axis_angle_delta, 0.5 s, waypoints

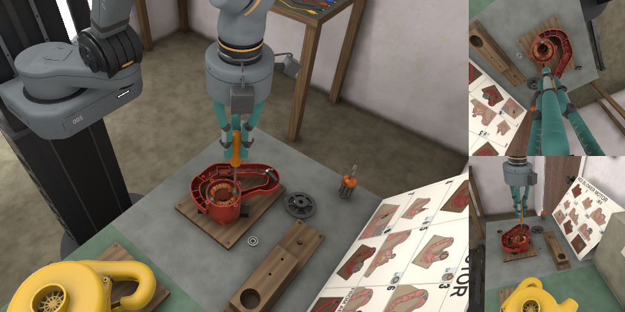R 542 85 206, -2 1 -100, -97 -24 2, 18. Camera 825 -267 670, -43 53 -73, 77 64 2

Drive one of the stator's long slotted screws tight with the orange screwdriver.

position: 0.1 0.0 -0.1; rotation: -0.01 0.01 -1.00 63.8; gripper: 1.0
